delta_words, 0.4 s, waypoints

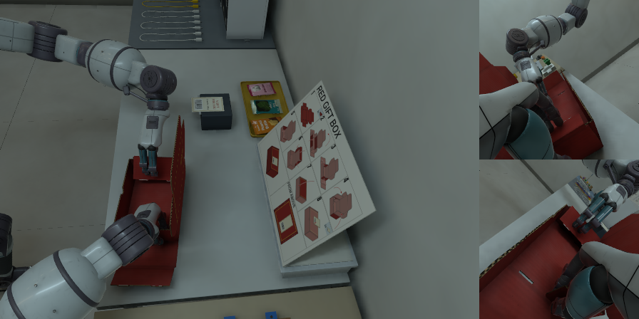R -155 929 462, 24 97 2, -6 -1 100, 0, tips 21 46 154, 30 65 153, 6 65 155. L -204 884 691, 0 99 -16, -2 16 99, 52, tips 21 -22 153, 30 -94 154, 6 -94 155. Base. Camera 953, 6 77 63, 100 -8 0

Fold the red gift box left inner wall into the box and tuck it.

R down 14 near 2 tipnear 1t501512496i500497499m500497499 L right 2 down 10 near 14 tipaway 9 close 1t500499500i500500500m500501500 B500500500
